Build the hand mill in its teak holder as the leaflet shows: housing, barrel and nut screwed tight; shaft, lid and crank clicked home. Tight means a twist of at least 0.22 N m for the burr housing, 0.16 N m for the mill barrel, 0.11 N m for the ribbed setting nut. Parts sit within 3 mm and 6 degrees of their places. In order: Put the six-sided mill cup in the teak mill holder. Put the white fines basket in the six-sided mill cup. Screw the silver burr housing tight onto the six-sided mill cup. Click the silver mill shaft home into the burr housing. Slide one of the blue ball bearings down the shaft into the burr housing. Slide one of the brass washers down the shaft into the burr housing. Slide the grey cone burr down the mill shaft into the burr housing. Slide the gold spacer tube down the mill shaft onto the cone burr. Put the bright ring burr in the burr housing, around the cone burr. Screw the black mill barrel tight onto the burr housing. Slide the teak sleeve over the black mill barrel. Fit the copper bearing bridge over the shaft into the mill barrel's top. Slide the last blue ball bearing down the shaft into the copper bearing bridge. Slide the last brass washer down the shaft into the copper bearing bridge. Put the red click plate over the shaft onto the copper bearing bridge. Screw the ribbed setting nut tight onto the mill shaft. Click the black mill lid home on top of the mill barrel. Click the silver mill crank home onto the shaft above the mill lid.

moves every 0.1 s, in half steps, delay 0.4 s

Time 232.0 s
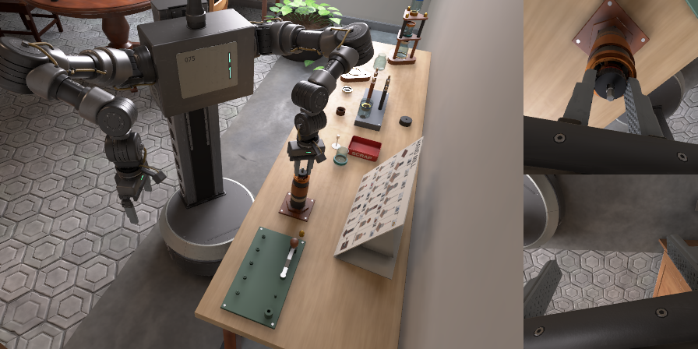C545 R421709420500600500491500400110e368611437 L541722470500600500402500483030e575629515

L499500501500610500500
L499500501500624500500
L500500500500630500500e487478499
L499500501500628500500
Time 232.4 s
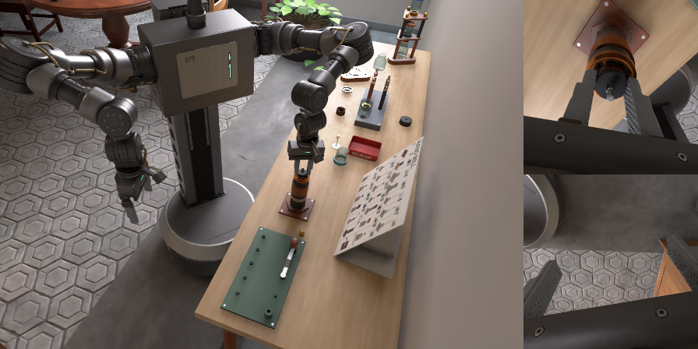C545 R421709420500600500491500400110e369611437 L541722470500600500400500506030e574627515

L500500503500628500500
L500500503500628500500
L501500501501626501500e484478499
L500500500500606500500
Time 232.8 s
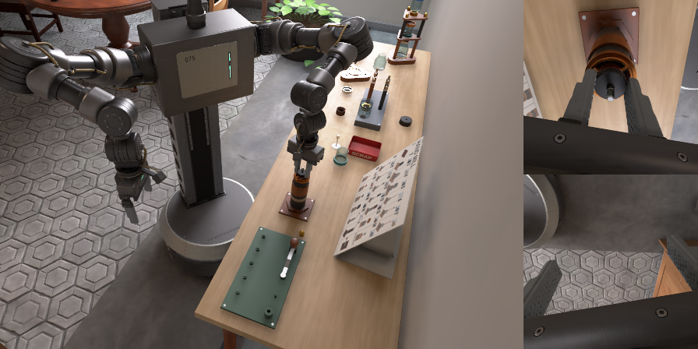C545 R421709420500600500491500400110e369611437 L541723470500600500437500578030e572623514

L499500501500580500500
L499500501500546500500
hold
hold
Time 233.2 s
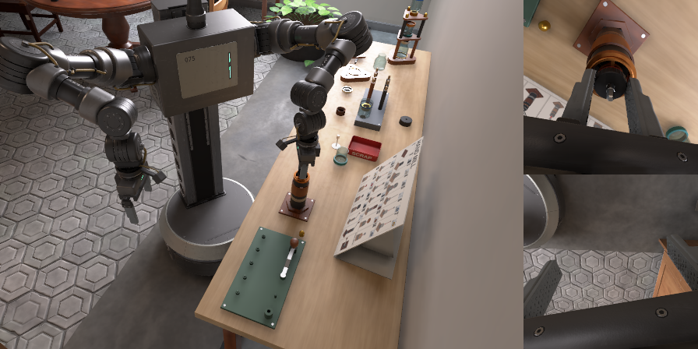C545 R421709420500600500491500400110e368611438 L541723470500600500516500599031e569619514

L500500500500504500500
hold
hold
L500500500500504500510
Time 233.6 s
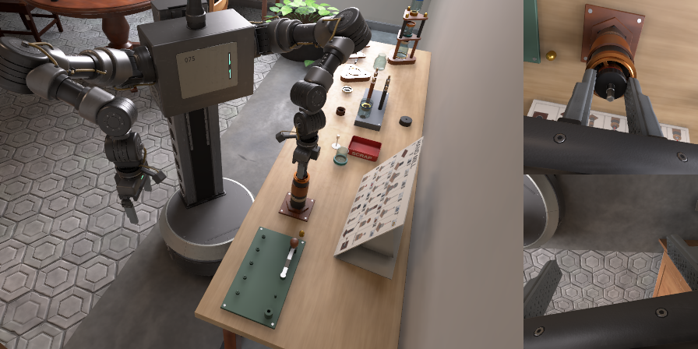C545 R421709420500600500491500400110e368611438 L541723470500600500541500591030e569619514

hold
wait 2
L500480500500498500500
L501446501
L514422514501478501500
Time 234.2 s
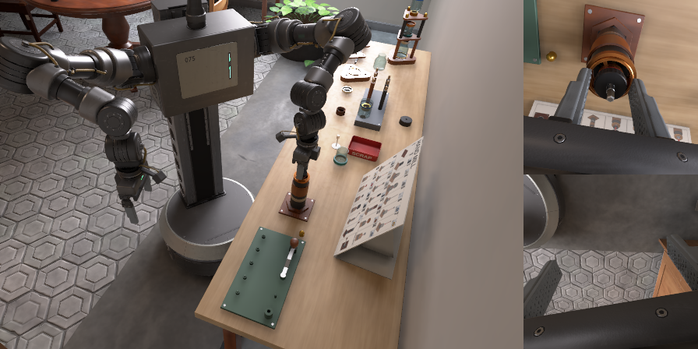C545 R421709420500600500491500400110e368611438 L541723470500600500542500591040e569619514

L537424543501448504500
L555444561501420507500
L563468567500410508500e568492588
L562486562500408508527e562502585
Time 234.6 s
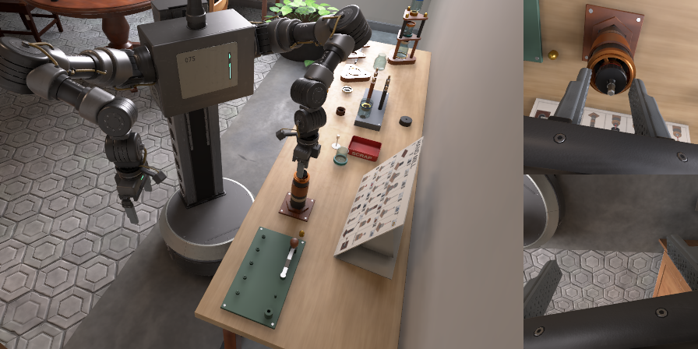C545 R421709420500600500491500400110e368611438 L542716470500600500541500591040e569613518

L556494557500410508500
L551496554499408507500
L551496551497408506500
L551500551496410504500e553538582
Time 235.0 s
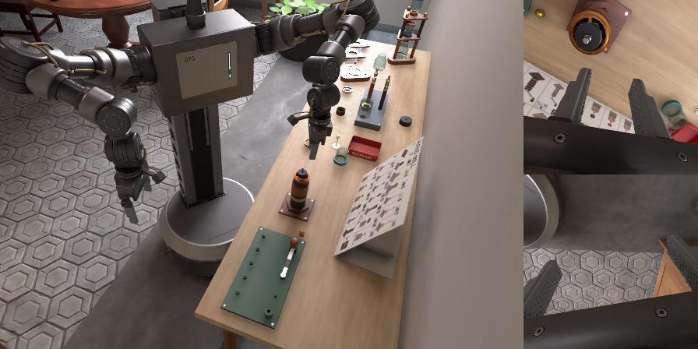C545 R421709420500600500491500400110e368611437 L552706481496600499490501599040e581611535

L552502550494408506500e548540585
L552502550494408506500
L555502550494408503500
L556504554493410501500
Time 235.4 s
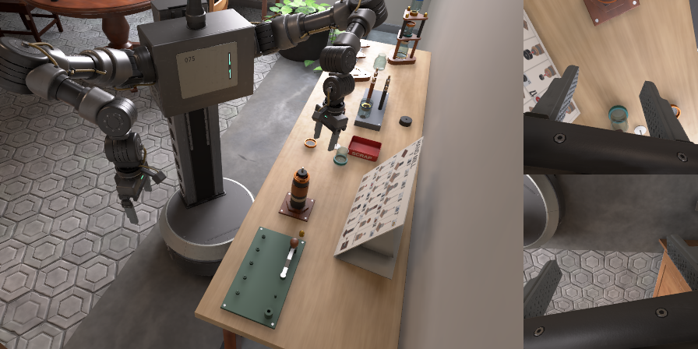C545 R421709420500600500491500400110e368611438 L562706492493600493434500575067e592616552

L561506558493410499500
L566508564493412499500e515524583
L573508568493414499500e511526585
L571510568496432499500e510532581
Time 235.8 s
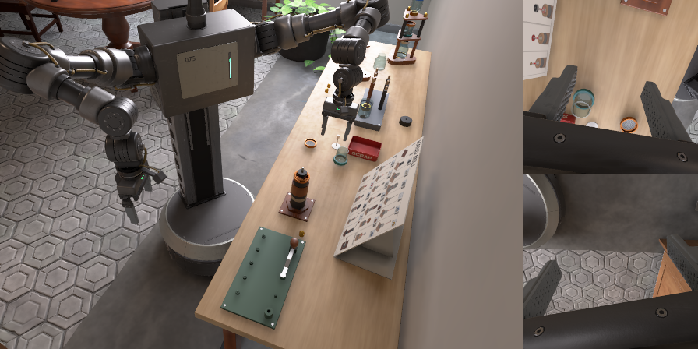C545 R421709420500600500491500400110e368611438 L572706502497599486402500521067e598622568

L559508560499458499500e507534569
L541506541499482499500e501522550
L520504520e500512525
Le500504506
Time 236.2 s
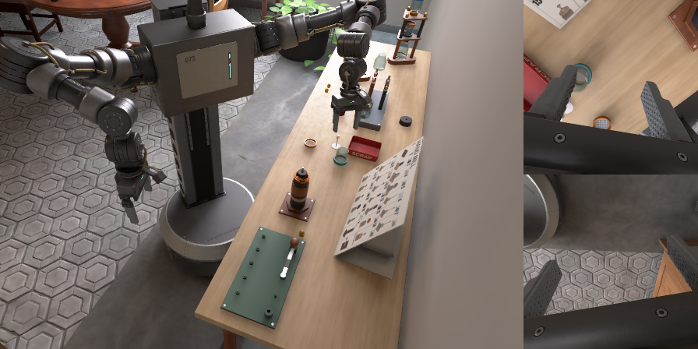C545 R421709420500600500491500400110e368611438 L586708515507598481407500463067e601628585

hold
hold
hold
hold
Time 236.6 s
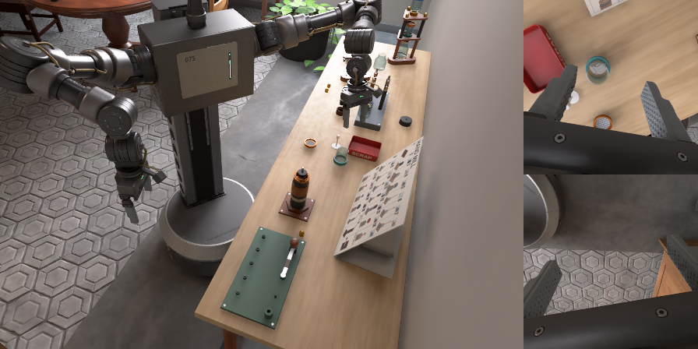C545 R421709420500600500491500400110e368611438 L593709522510598481413500451067e601632592

B500500497
B500500489
B500500476
R497500500 L499498499 B500500461
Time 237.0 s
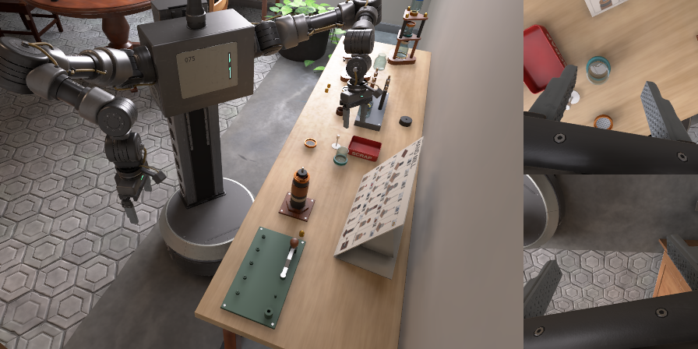C545 R421709420500600500491500400110e368611438 L593709522510598482413500451067e601632592

L497498497 B500500449
R494500500 B500500440
B500500432
L499500499 B500500425
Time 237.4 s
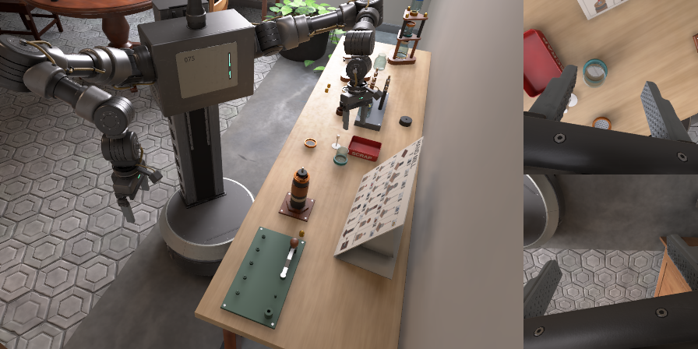C545 R415709421500600500486500401110e361611442 L591709516509598481411500455067e603632582

R499500501 L499500499500502500500 B500500421
B500500418
B500500419
B500500423
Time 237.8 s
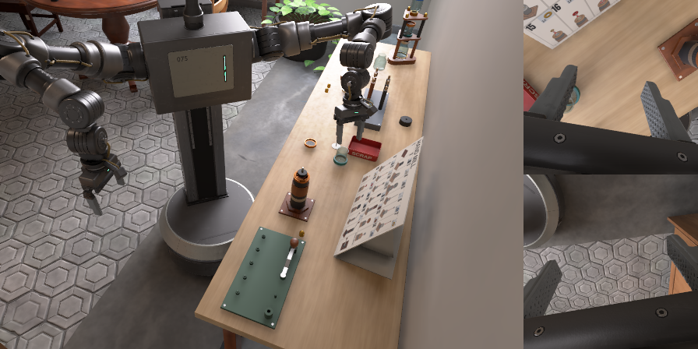C545 R386709430500600500466500406110e340611460 L578709487505598480403500474067e603631552

B500500428
B500500436
B500500445
R501500499 B500500455
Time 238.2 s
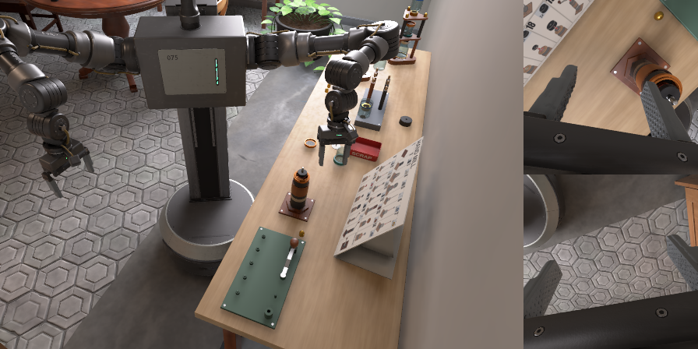C545 R360709445500600500448500415110e319611487 L559709461501598479400500496067e596631516

L501500501 B500500468
L504500501 B500500481
R504498499 L504500501500498500500 B498500493
L504500501 B489500500
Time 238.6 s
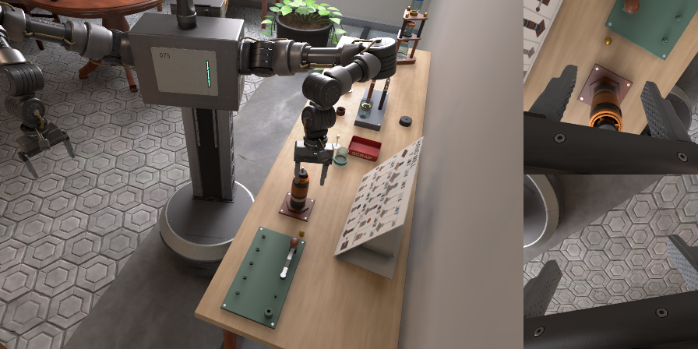C545 R341709462500600500434500425110e308611509 L539709442497598479401500513067e587631492

B476500502
B461500501
B450500501
B441500501
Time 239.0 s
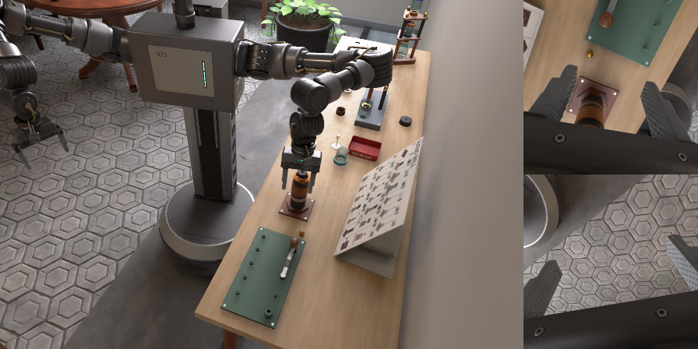C545 R336709467500600500430500428110e307611515 L534709438497598480402500517067e585631488

B437500501
B435500500
B438500500
B446500501
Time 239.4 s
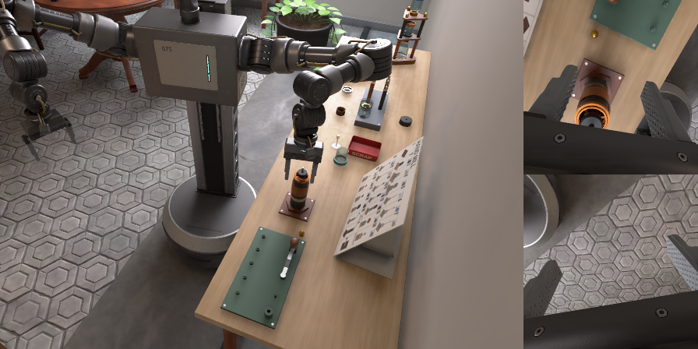C545 R340709483500600500430500428110e310611533 L537709455497598480401500517067e588632508

B456500501
B469500501
B483500500
B495500504
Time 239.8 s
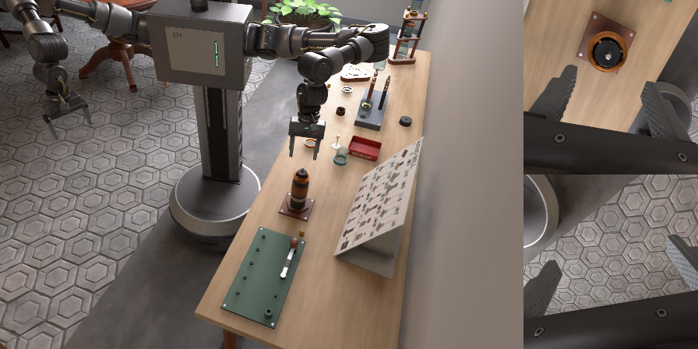C545 R344708509500600500430500428110e315611558 L542709482496598479401500517067e593632533

B501500514
B501500530
R503500497 L504500501 B500500546
B500500559
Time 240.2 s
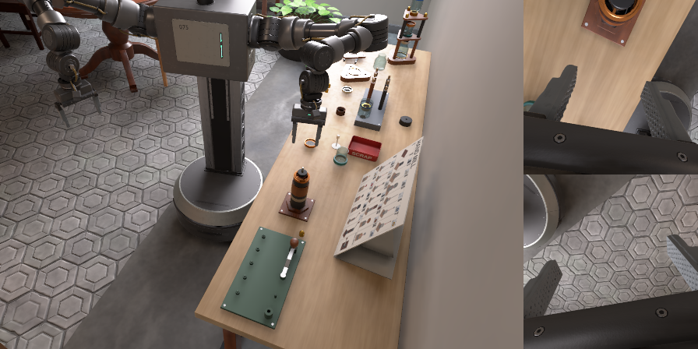C545 R347708520500600499431499428110e316611566 L544708493496598479401500517067e595632542

L506500506 B500500568
R503500500 B500500574
B500500576
R500500500 B500500577
